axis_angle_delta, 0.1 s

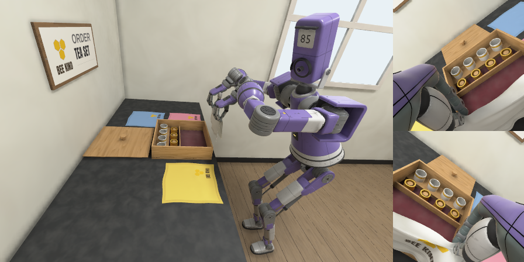R 464 -253 232, 0 0 -100, 100 -1 0, 0, tips 11 46 122, 17 57 126, 4 59 123, -12 53 122. L 464 -71 232, 0 0 -100, -100 0 0, 0, tips 12 -44 122, 21 -52 126, 3 -55 124, -13 -48 122. Base. Camera 723 815 648, -13 -86 -49, -99 10 10

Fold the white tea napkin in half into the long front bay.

right thumb: 0.7 2.3 -1.2; index: 0.3 -2.0 -0.8; middle: 0.1 -0.2 -0.1; ring: 0.0 0.0 0.0
left thumb: 0.6 -2.4 -1.1; index: -0.2 2.0 -0.9; middle: 0.1 0.5 -0.2; ring: 0.0 0.0 0.0
